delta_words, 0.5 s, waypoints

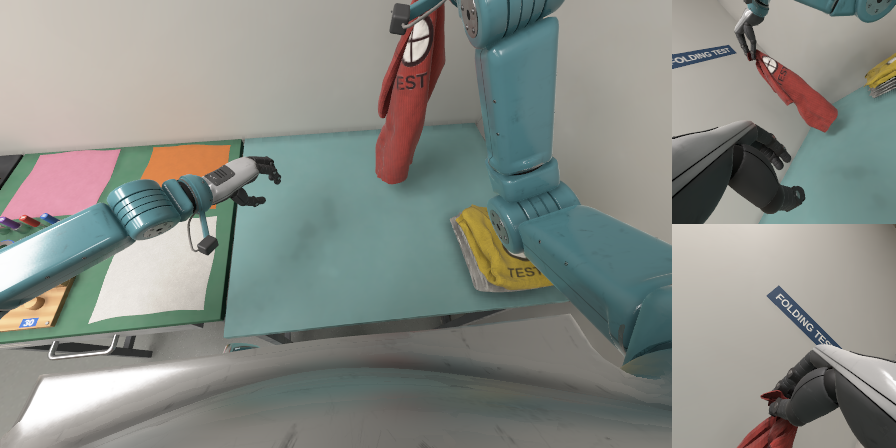R 119 138 507, -8 64 76, -6 -77 64, 0, tips 13 34 125, 21 48 125, 3 51 127. L -146 432 334, 30 88 36, -56 47 -68, 36, tips 15 -21 124, 21 -73 125, 4 -73 125. Base. Head -6 60. Camera 600, 0 87 50, 100 0 0

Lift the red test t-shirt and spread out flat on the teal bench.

R up 49 tipaway 1 close 1t508542478i497474485m502483489 L up 49 close 1t500501501i500500500m500500500 B500500500
